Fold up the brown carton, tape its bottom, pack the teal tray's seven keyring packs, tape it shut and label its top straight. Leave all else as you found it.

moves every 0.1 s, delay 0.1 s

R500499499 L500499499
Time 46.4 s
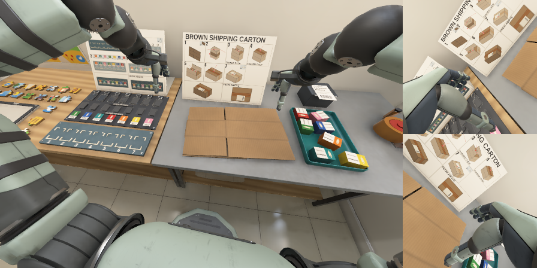C554 R566573341500600501519499598080t513490603i518589604m503590605r489590602e590516255 L469567354500600501480501402081t513510603i518411604m503411605r489410602e416523285 E511553

R500498499 L500498499
R500494499e500495502 L500494499e501494501
R500488499e500488501 L500487499e501488501
R500482498e500483501 L500482498e501483501
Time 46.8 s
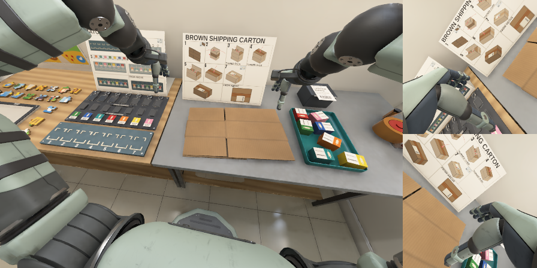C554 R566573341500600501519499598080t513490603i518589604m503590605r489590602e590517254 L469567354500600500480500402081t513510603i518411604m503411605r489410602e416523284 E511553

R500478498e499481501 L500478498e501480501
R500474499e498478500 L500473499e503478500
R500476499e498479501 L501475499e503478501
R500479499e500480502 L500479499e501480501
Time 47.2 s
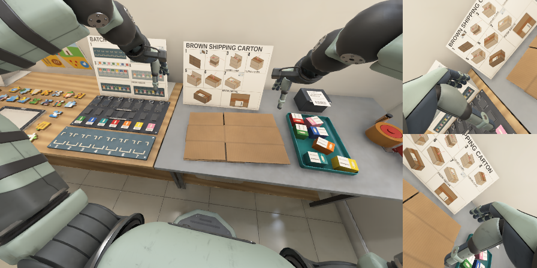C554 R566571341500600501519499598080t513490603i518589604m503590605r489590602e589517254 L469565354500600501480501402081t513510603i518411604m503411605r489410602e416523284 E511553

R501478499e500480501 L500479499e501480501
R500479499e500480501 L500480499e501480501
R500479499e500480502 L500480498e501480501
R500479499e500480502 L500479499e501480501
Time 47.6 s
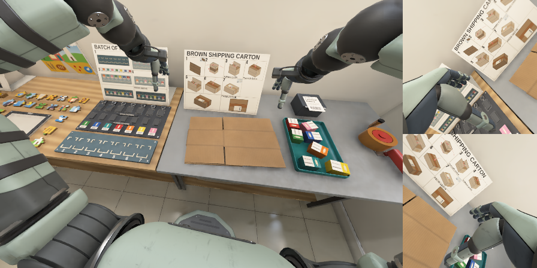C554 R566571341500600501519499598080t513490603i518589604m503590605r489590602e589516254 L469565354500600500480500402081t513510603i518411604m503411605r489410602e416522284 E511553

R500478499e499480501 L500478499e501480501
R500480499e500480501 L500480499e501481502
R500480499e500480502 L500480499e501480502
R500479499e500480502 L500478499e501479501
